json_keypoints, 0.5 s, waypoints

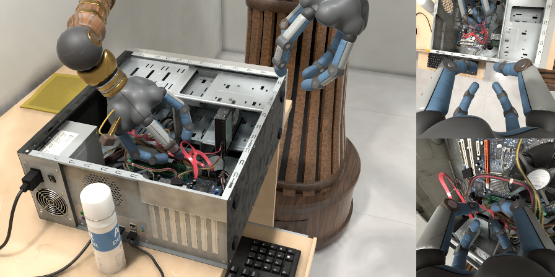R 761 -106 87, -21 50 -84, -73 -65 -21, 46, tips 0 -33 179, 32 -2 179, 0 33 179, -33 0 179. L 685 131 269, 19 -41 -89, -64 -74 21, 56, tips 0 38 179, 38 0 179, 0 -38 179, -38 0 179. Camera 1497 261 719, -74 -29 -60, -34 94 -3
{"right": {"points": [785.9, -166.7, 187.6, 785.0, -84.6, 93.9, 736.7, -128.0, 80.0], "thumb": [0.0, -33.2, 178.8], "index": [31.6, -1.7, 178.9], "middle": [-0.3, 32.9, 178.8], "ring": [-33.0, -0.4, 178.6]}, "left": {"points": [662.6, 180.5, 375.8, 660.9, 102.9, 276.7, 709.2, 159.0, 260.9], "thumb": [0.0, 37.5, 178.9], "index": [38.0, 0.0, 178.5], "middle": [0.0, -37.8, 178.8], "ring": [-37.5, -0.1, 178.9]}}

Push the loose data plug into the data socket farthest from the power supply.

{"right": {"points": [777.7, -217.6, 222.2, 779.5, -124.3, 139.8, 732.0, -164.9, 119.1], "thumb": [0.0, -32.9, 178.8], "index": [34.2, 2.2, 178.7], "middle": [0.0, 32.7, 178.8], "ring": [-32.6, -0.3, 178.5]}, "left": {"points": [662.6, 179.6, 376.0, 660.9, 102.1, 276.9, 709.2, 158.1, 261.1], "thumb": [0.0, 37.6, 178.9], "index": [38.4, -0.3, 178.6], "middle": [0.0, -37.4, 178.9], "ring": [-37.6, -0.1, 178.8]}}
